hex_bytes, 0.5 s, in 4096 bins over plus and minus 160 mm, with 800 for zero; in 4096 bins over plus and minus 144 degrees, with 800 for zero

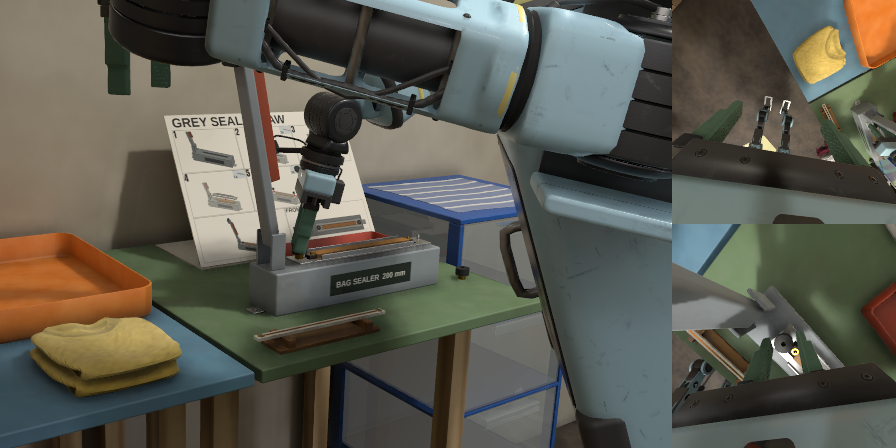R -44 338 1295, -22 98 -4, -12 1 99, 33. L -202 62 884, 0 100 0, 13 0 99, 110. Base. Camera 441, 1 23 97, 100 -4 0

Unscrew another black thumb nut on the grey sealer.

7F57ED8097B680096BD77800800800800800800000800800800
